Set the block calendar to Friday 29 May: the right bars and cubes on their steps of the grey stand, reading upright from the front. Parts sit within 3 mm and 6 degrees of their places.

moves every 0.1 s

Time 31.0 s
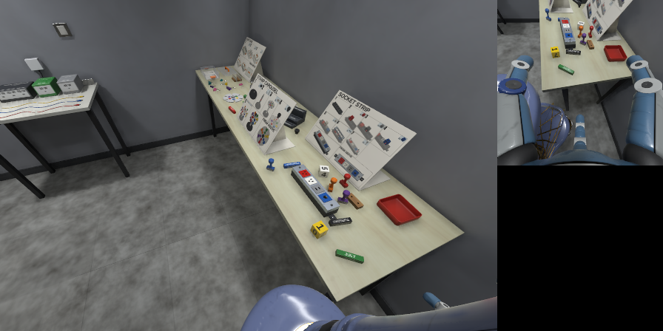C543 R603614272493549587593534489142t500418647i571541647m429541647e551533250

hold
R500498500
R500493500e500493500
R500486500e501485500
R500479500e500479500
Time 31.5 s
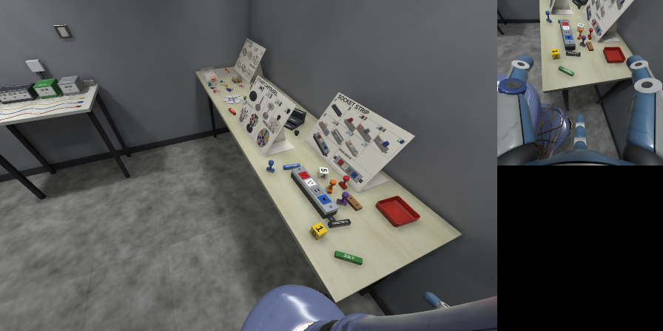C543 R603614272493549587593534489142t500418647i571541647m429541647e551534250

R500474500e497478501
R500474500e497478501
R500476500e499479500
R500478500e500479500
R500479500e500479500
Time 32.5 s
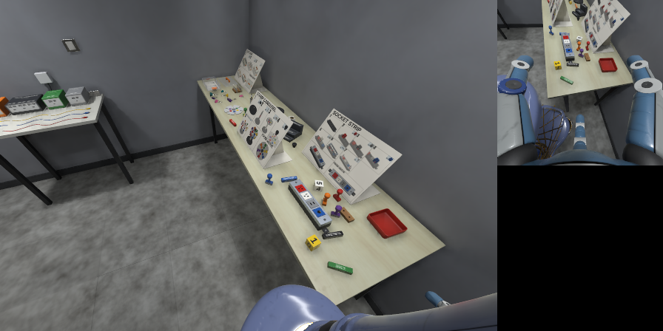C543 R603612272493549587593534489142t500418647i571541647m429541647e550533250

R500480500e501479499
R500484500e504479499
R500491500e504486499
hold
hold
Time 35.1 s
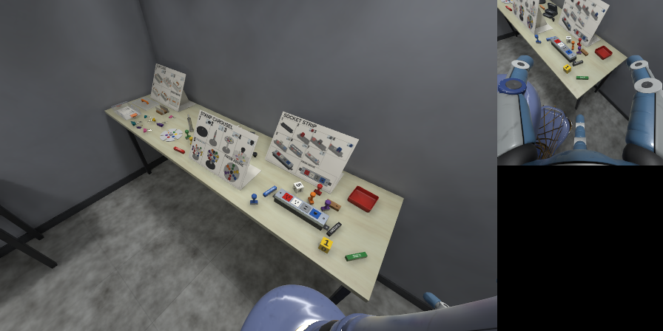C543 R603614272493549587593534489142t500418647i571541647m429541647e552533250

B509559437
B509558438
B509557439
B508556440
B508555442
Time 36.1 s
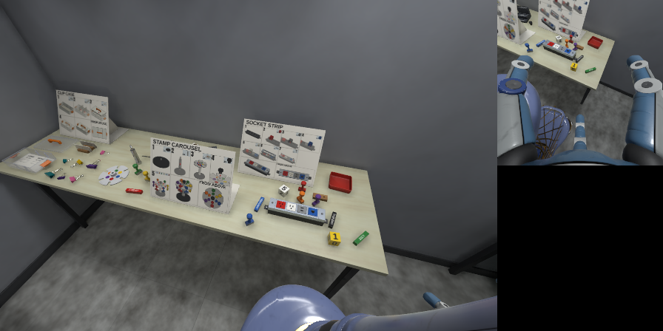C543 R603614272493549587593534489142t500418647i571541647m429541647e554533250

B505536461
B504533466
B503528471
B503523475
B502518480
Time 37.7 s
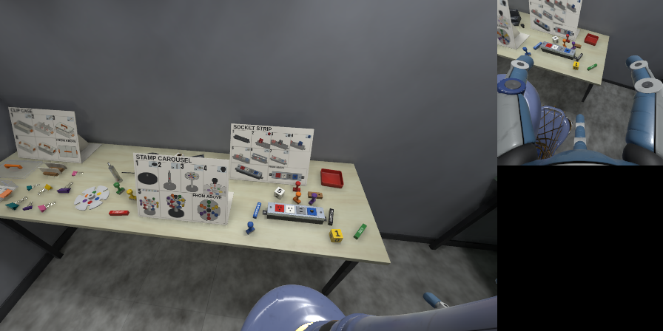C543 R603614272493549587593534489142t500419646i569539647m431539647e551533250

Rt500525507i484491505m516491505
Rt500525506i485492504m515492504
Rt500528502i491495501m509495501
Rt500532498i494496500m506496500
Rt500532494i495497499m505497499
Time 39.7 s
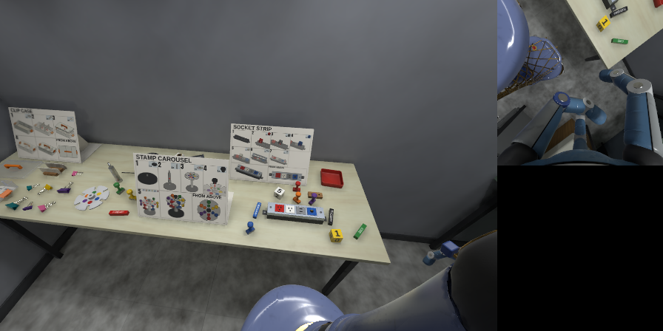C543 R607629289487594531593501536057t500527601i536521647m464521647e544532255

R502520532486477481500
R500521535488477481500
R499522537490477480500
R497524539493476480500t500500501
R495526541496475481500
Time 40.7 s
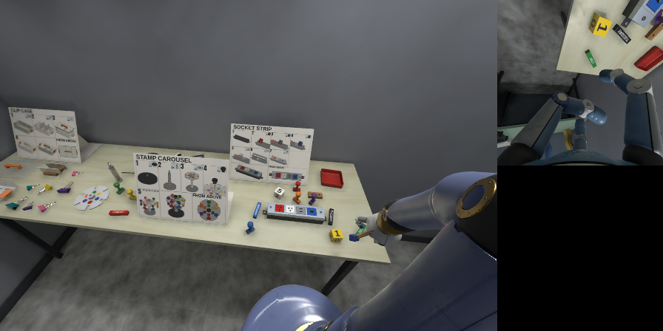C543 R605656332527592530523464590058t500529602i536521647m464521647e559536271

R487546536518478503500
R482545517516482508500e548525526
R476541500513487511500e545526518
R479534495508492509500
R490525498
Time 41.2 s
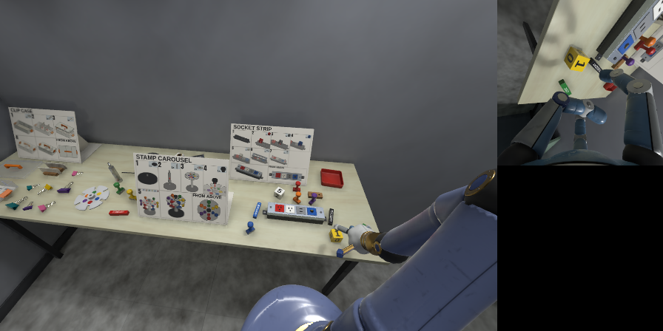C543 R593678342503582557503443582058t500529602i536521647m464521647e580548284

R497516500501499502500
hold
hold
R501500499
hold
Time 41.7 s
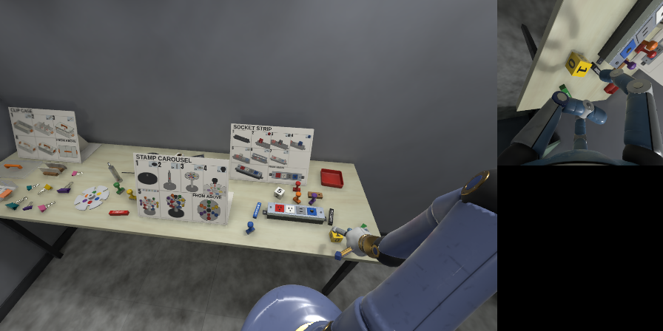C543 R593681342502582557504443582058t500529602i536521647m464521647e583551287

hold
R499510503
R497521506
R497526507500501499500
R498525507
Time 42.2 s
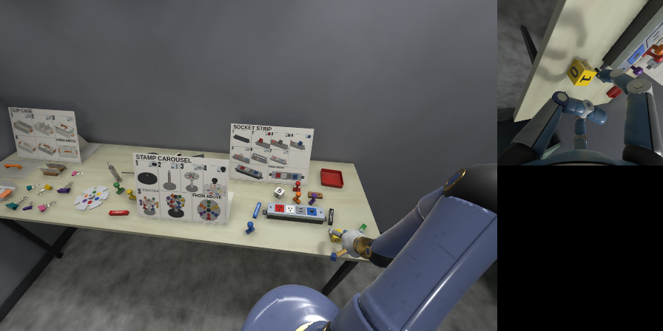C543 R592688344503582557504443582058t500529602i536521647m464521647e586557294

R499524507
R500522507
R500519505
R500514504
R500508502
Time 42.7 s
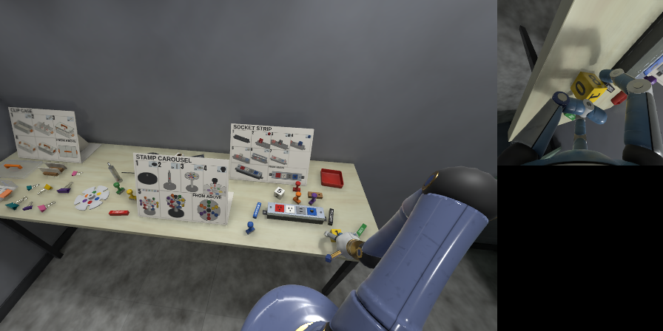C543 R592700348503582557504443582058t500529602i536521647m464521647e589566303

hold
R500500500
hold
hold
hold
Ri492496500m507495500
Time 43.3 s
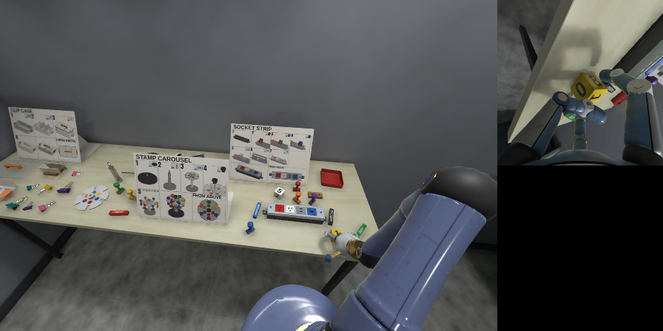C543 R592700348504582557504443582058t500529602i535521647m464521647e589567304

Ri495497501m505497501
Ri495497501m506497501
Ri494496501m506497501
Ri493496500m507496500
Ri493496499m507496499
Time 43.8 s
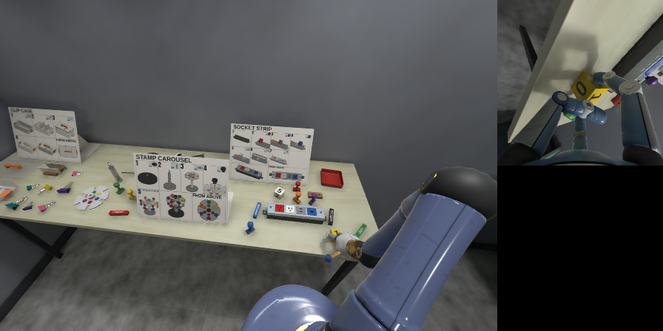C543 R592700348504582557504443582044t500529602i527515648m473515648e589567304

Ri492495499m508495499
Ri492496499m508496499
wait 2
R500491498
R499481497499501502500
R499477497497506510500i493499498m508499498
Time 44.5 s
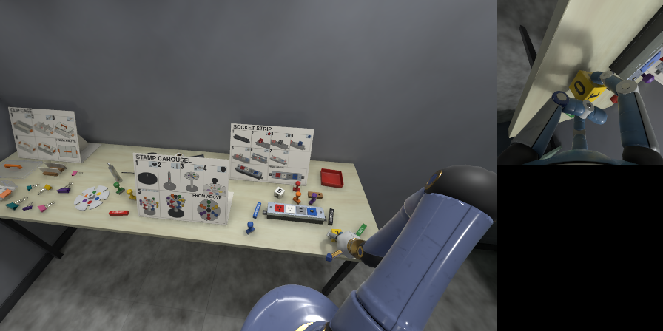C543 R592696347503582557505443582041t500529602i526512649m474513649e588563300

R499480496493511519500
R500488497490514524500
R501494498488515525500
R502496499488516525500
R503494500488517525500e551550440
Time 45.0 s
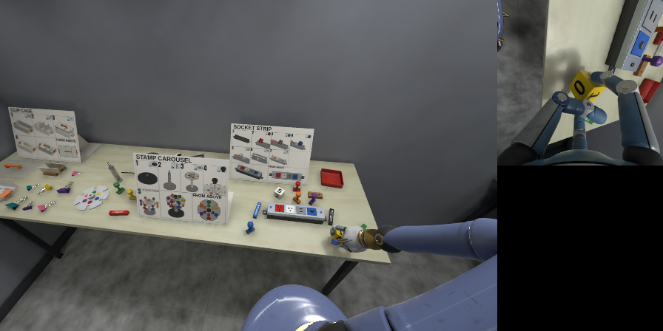C543 R590690346482588543544468584041t500529602i526512648m474513649e609568272

R500495501487517525500e533544463
R497496501485516525500e522537482
R498496501484516523500e515530494
R499496501483516522500e510524502
R500497502481515521500
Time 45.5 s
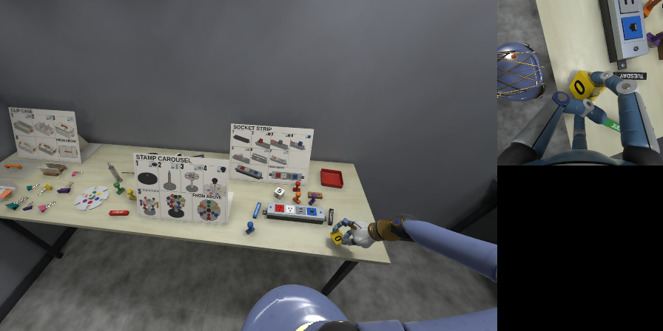C543 R590688345455585529572515567041t500529602i526512648m474513649e620586262

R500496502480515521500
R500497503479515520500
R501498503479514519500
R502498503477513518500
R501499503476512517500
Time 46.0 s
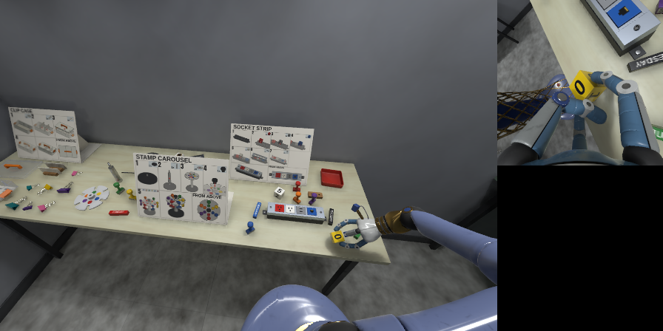C543 R590686346434573514573558536041t500529602i526512648m474513649e621595272

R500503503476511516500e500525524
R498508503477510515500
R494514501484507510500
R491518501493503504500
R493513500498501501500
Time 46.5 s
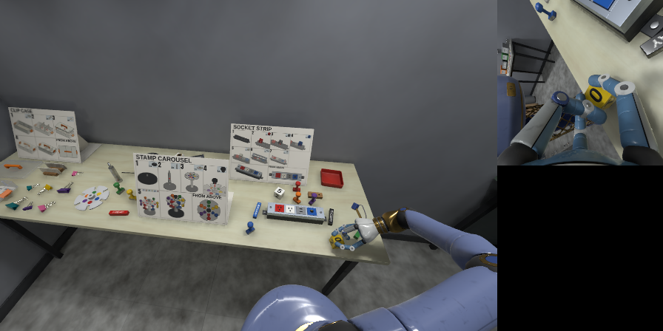C543 R587690347418558502558582498032t500529602i519510646m481510646e621607282

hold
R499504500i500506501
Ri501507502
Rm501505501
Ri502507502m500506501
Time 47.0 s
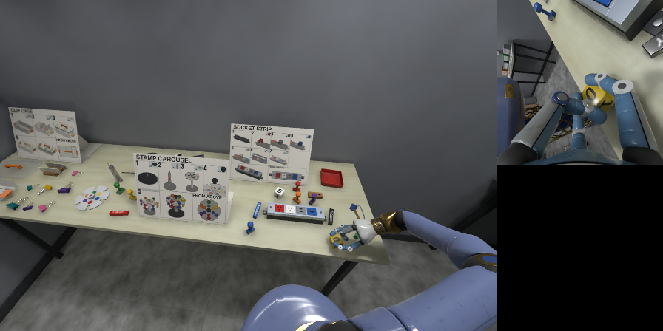C543 R587691347418557502557582498030t500529602i519505645m481507646e621607283

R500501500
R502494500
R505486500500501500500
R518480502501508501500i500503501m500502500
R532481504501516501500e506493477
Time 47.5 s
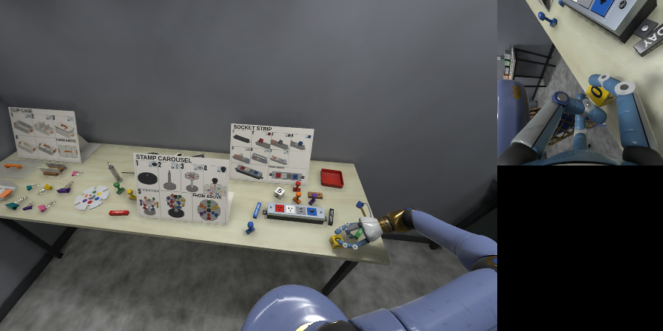C543 R592685348418557509557582494034t500529602i521512647m481512646e621604280

R499501499500499500500e499499501
R482509497e497504512
R487505501e498502507
hold
hold
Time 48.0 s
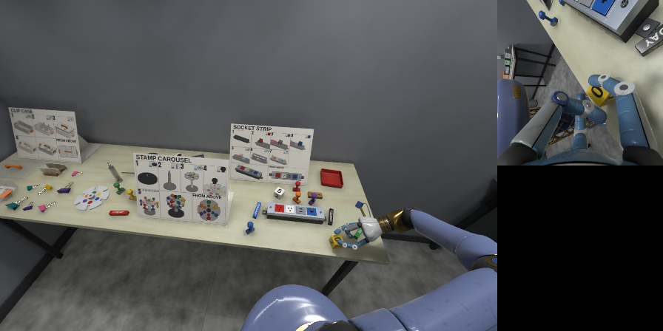C543 R589686347418557506557582496033t500529602i520512647m481512646e621604281

R511493502500506501500
R525487504500513502500
R537489505501521502500
R543496507501527503500
R546499507502529503500
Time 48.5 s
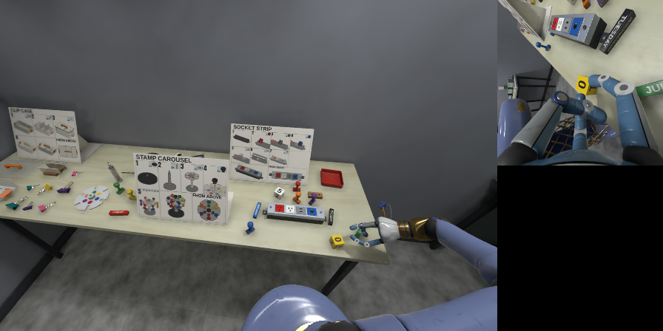C543 R606683351422554533549584478033t500529602i520512647m481512646e623603272

R546500507502529503500e506508467
R543502508502529502500
R538505509502526502500
R521511509502517501500
R506514509501509500500
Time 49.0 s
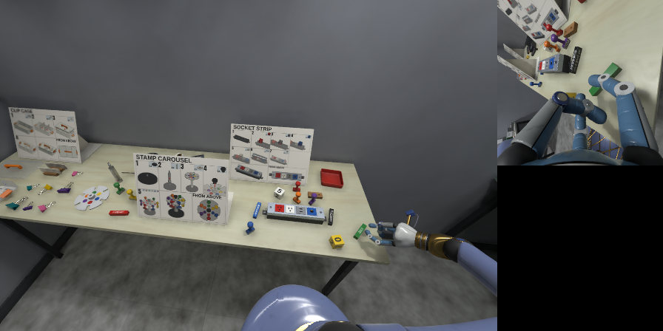C543 R624686356440550563534587464033t500529602i520512647m481512646e625608260

R499510506
R499505502
hold
R500500500
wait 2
Ri505503499m493503500
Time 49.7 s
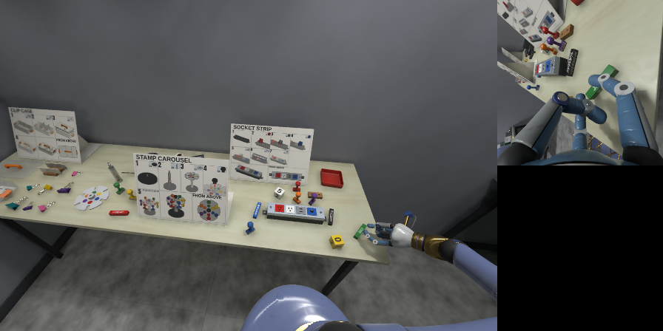C543 R624687357441550564534587463033t500529602i520512647m481512646e625610260

Ri509505501m490505502
Ri512506503m488506503
Ri512506502m488506502
Ri511506502m488506502
Ri510506500m489506501
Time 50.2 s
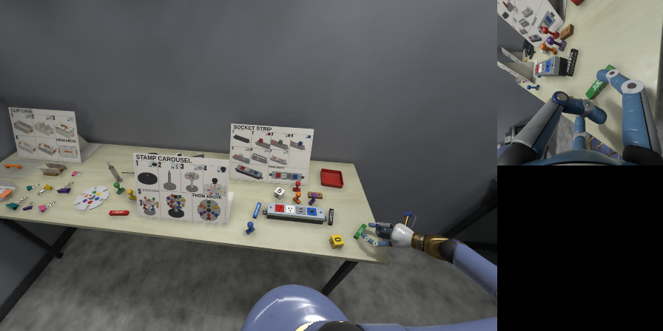C543 R624687357441550564534587463056t500529602i534519649m466519649e625610260

Ri509506500m490506500
Ri508505499m492505499
Ri508505499m492505499
Ri508505498m492505498
Ri508505498m492505498
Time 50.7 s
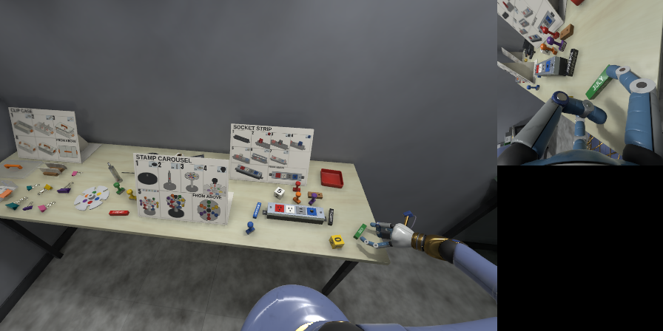C543 R624687357441550564534587463076t500529602i547527649m452527649e625610260

Ri508504498m493504498
R500501501m495503499
R498509505i503502499
R496518509500501500500
R495519510t500500499
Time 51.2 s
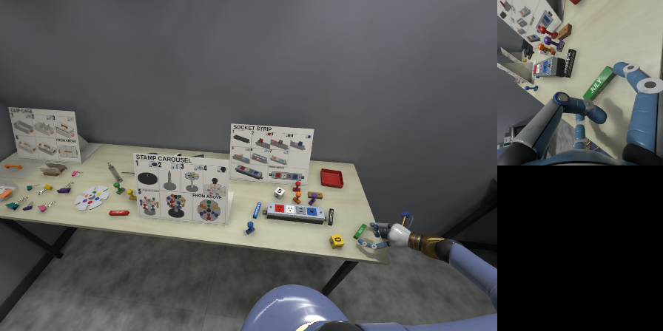C543 R623691359442550564534587463087t500529602i555532647m445532647e626613262

R495514507t500499499
R497508503
Rt500499499
R500500501t500499498
hold
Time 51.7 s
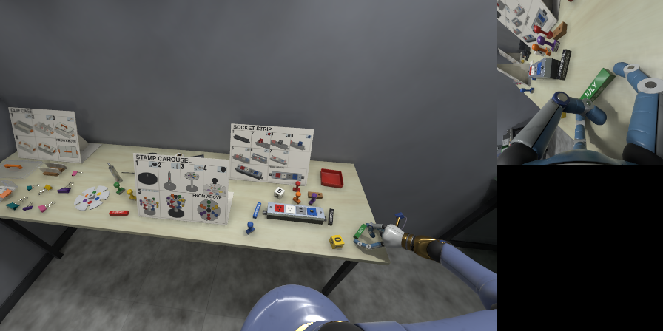C543 R622695361442550564534587463086t500527600i555532646m445532647e625615264

Rt500500499
Rt500500499
Rt500499499i492495501m507496501
Ri491494501m509495501
Rt500499499i491494501m509495501
Rt500500498i492495500m508495500
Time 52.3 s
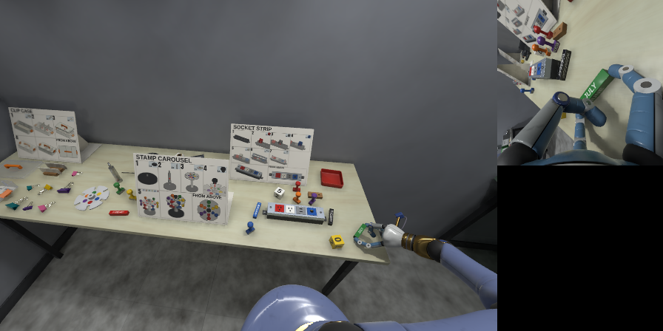C543 R622695361442550564534587463076t500526598i548527647m451528648e625615264

Rt500500498i490496500m509495500
hold
Ri491498500m509498500
Rm509499500
Rt500500501
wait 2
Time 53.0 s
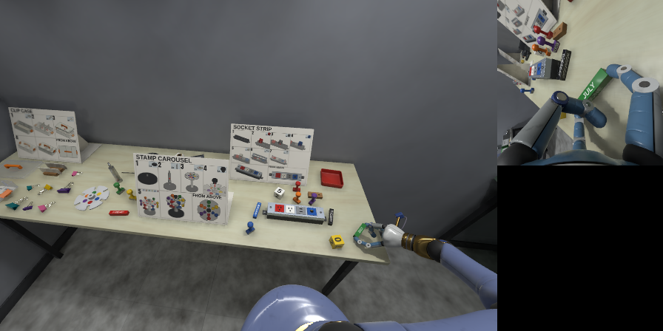C543 R622695361442550564534587463073t500526597i547525647m451525648e625615264

R501491498
R503482497499500499500
R502478498492500493500
R499481501484500486500
R495489506479500482500
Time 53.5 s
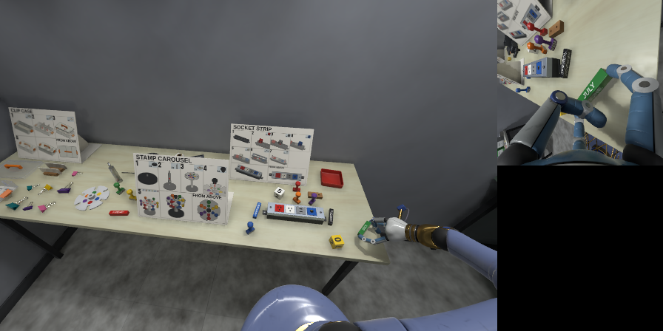C543 R622688360450567555544575450073t500526597i547525647m452525648e624601267

R493496510477500480500e474446545
R491500511476500479500
R491501511476501479500
R492502511476501478500
R492502511476500478500
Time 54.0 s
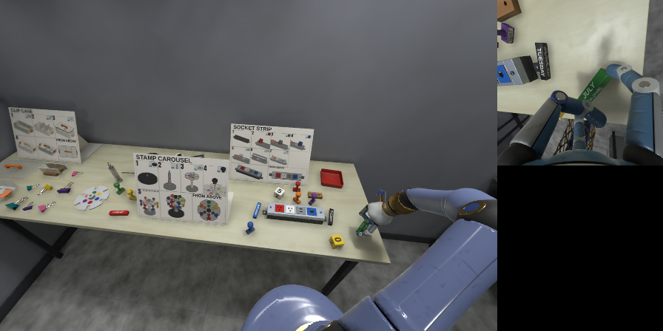C543 R619690364481596520563528427073t500526597i547525647m452525648e605578294

R492503511476500478500
R492504510476500478500
R492505510476501478500
R493506509476501478500
R494511507477500478500
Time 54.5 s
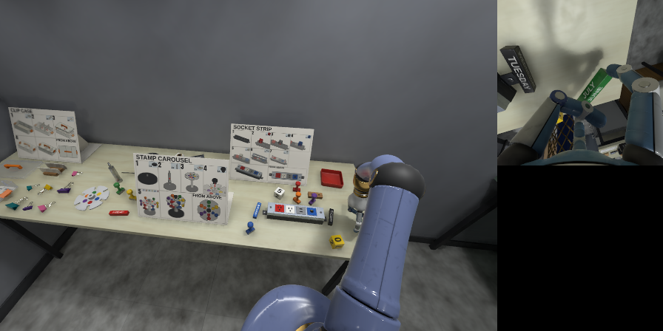C543 R617692368517596478562472427073t500526597i547525647m452525648e579581321

R496516505478500479500
R498520501485500486500e480541523
R501521498493500493500
R503515496
hold
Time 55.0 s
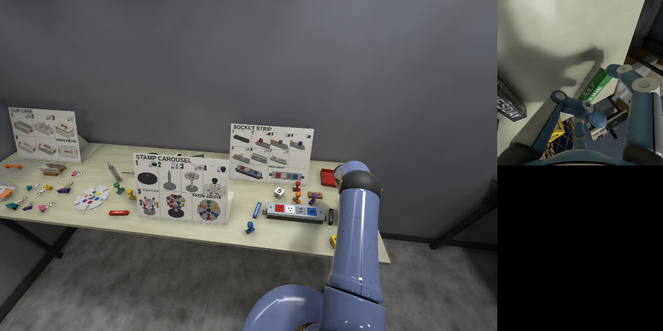C543 R617700367532587462556450433073t500526597i547525647m452525648e570597332

hold
hold
R500500500
hold
hold
R500503500
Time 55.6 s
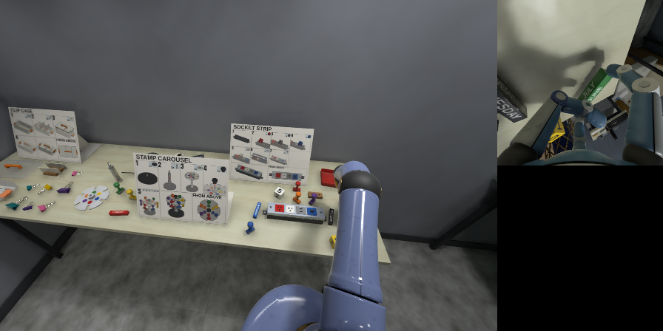C543 R617700368532587462556450434073t500526597i547525647m452525648e570597332

R500506499
R500507499501500501500
R500505499
R500503500
hold
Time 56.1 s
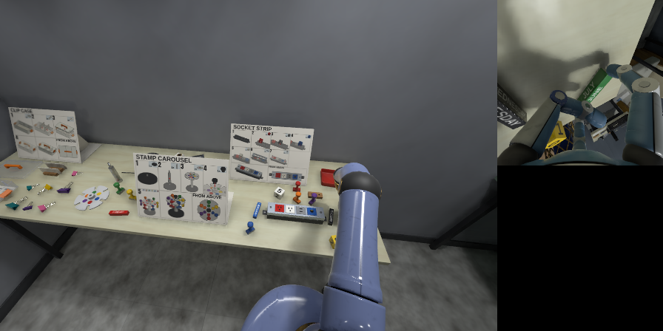C543 R617703367532587463556451433073t500526597i547525647m452525648e570598332

hold
hold
Rt500502504i507504500m494503500
Ri509505499m492505499
Ri509505499m491505499
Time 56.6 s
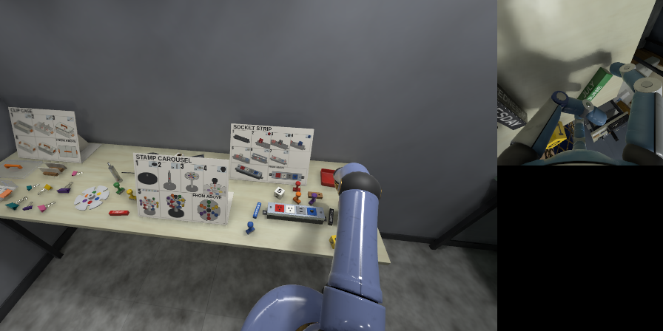C543 R617703367532587463556451433083t500528601i553528647m446528647e570598332

Rt500501502i505504499m496504499
Ri500502500m501501500
Ri498501500
Rt500499499
Rm502500500
Rt500499499
Rt500500498
Ri499500500
Rt500500498
R500498500t500499499
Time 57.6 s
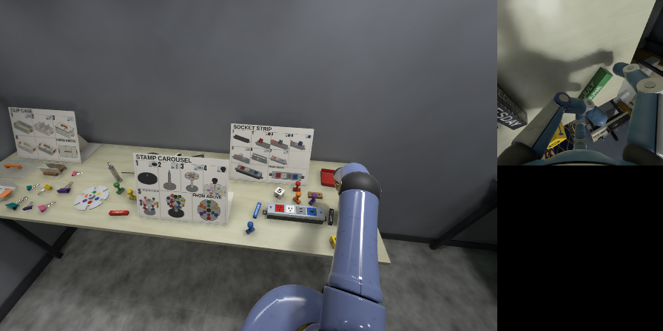C543 R617703367532587463556451433085t500528599i554531647m447531647e570598332

R499491500
R498482501501500501500
R498473502505500505500t500499499
R499469501511500510500t500499498
R502473497517500515500
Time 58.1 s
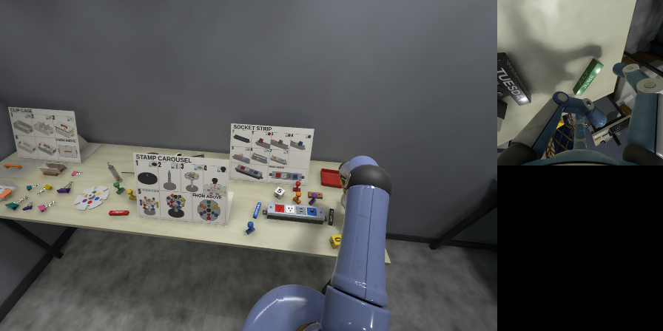C543 R616693368525592470559461430084t500526598i554531647m447531647e572587328

R505480494520500518500t500500499
R506486493522500520500
R506491494521500519500
R504501496515500513500t500501501
R502511499508500507500
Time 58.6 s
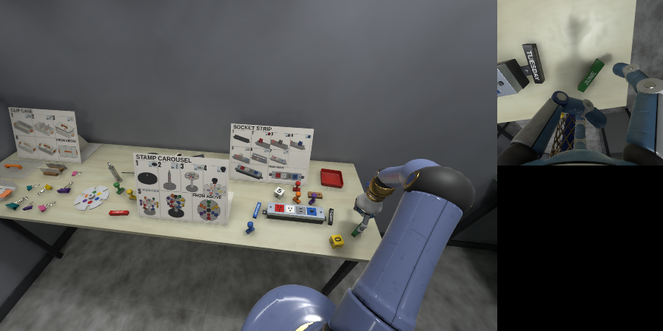C543 R617688367497600503565504424084t500526597i554531647m447531647e589573310

R500511501t500501502
R501505500t500501502e508504496
Rt500501502e505501496
R500500500501500500500t500501502
Rt500500501
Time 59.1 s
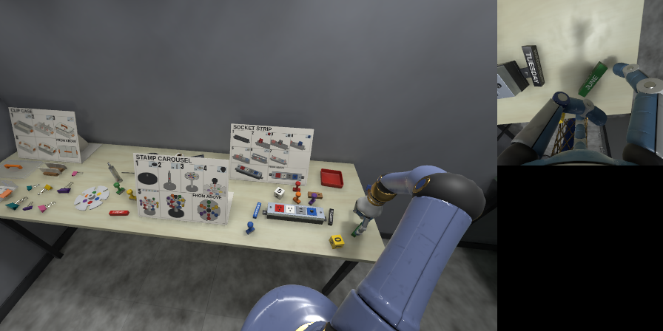C543 R617691367495600506565508424085t500528600i554531647m447531647e592575308

Rt500499499
R500502500
R499512501t500499498
R499521502500501501500t500500499
R499522502
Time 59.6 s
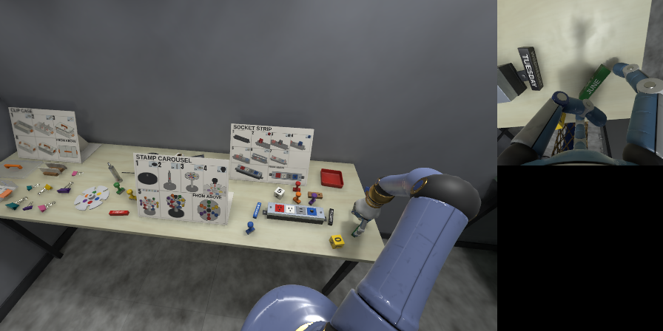C543 R617695367494600507564509424084t500527598i554531647m447531647e593578309

R500517501t500501501
R500509500t500501502
R499504500t500501503
Rt500500501
Rt500499499
